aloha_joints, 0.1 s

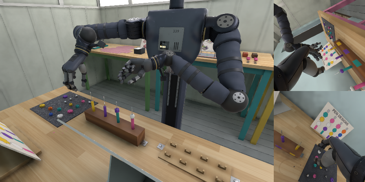R joints 78 72 -78 127 -126 75 -115, 490 -290 143, 1 1 -100, 99 -12 1, 30, tips 15 24 124, 24 70 126, 6 70 126, -10 41 66, -21 39 60. L joints 42 18 -78 135 -12 -68 -26, 408 -98 169, 96 -12 -26, 12 99 0, 28, tips 15 -25 124, 24 -69 126, 6 -68 125, -10 -40 66, -21 -39 60. Torso joints 707. Base. Camera 885 204 407, -79 -41 -46, -45 89 -3
[0.726, 0.312, -1.358, 2.362, -0.209, -1.191, -0.456, 0.29, 0.015, -0.025, 0.124, 0.024, -0.069, 0.126, 0.006, -0.068, 0.125, -0.010, -0.040, 0.066, -0.021, -0.039, 0.060, 1.370, 1.263, -1.365, 2.221, -2.191, 1.311, -2.005, 0.31, 0.015, 0.024, 0.124, 0.024, 0.070, 0.126, 0.006, 0.070, 0.126, -0.010, 0.041, 0.066, -0.021, 0.039, 0.060, 0.707, 0.000, 0.000, 0.000]

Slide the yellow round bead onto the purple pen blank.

[0.726, 0.311, -1.358, 2.362, -0.210, -1.192, -0.456, 0.29, 0.015, -0.025, 0.124, 0.024, -0.069, 0.126, 0.006, -0.068, 0.125, -0.010, -0.040, 0.066, -0.021, -0.039, 0.060, 1.295, 1.378, -1.390, 2.199, -2.226, 1.166, -2.070, 0.32, 0.015, 0.024, 0.124, 0.024, 0.070, 0.126, 0.006, 0.070, 0.126, -0.010, 0.041, 0.065, -0.021, 0.039, 0.060, 0.707, 0.000, 0.000, 0.000]
